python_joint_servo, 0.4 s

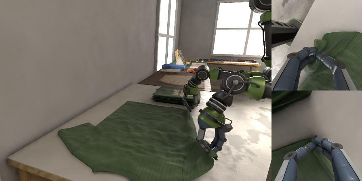R joints 1 -23 117 -12 -62 -162, 361 -243 33, -9 0 -100, -95 29 9, 0, tips 0 -12 144, 12 1 146, -12 3 146. L joints -3 -38 132 -22 -65 -144, 265 248 71, -9 -1 -100, 86 50 -8, 0, tips 0 5 145, 12 -8 146, -12 -6 146. Torso joints 691. Base. Camera 325 848 431, 34 -90 -27, -94 -35 2
right.servo_j([0.009, -0.394, 2.043, -0.205, -1.074, -2.820])
right.gripper.move(0.000)
right.move_thumb(0.000, -0.012, 0.144)
right.move_index(0.012, 0.001, 0.146)
right.move_middle(-0.012, 0.003, 0.146)
left.servo_j([-0.044, -0.661, 2.298, -0.379, -1.140, -2.513])
left.gripper.move(0.000)
left.move_thumb(0.000, 0.005, 0.145)
left.move_index(0.012, -0.008, 0.146)
left.move_middle(-0.012, -0.006, 0.146)
torso.move(0.691)
base.move(0.000, 0.000, 0.000)

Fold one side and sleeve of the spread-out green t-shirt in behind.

right.servo_j([0.008, -0.298, 2.025, -0.193, -1.238, -2.856])
right.move_thumb(0.000, 0.019, 0.125)
right.move_index(0.012, -0.023, 0.130)
right.move_middle(-0.012, -0.021, 0.131)
left.servo_j([-0.012, -0.453, 2.338, -0.307, -1.442, -2.689])
left.move_thumb(0.000, -0.027, 0.122)
left.move_index(0.012, 0.018, 0.132)
left.move_middle(-0.012, 0.018, 0.131)
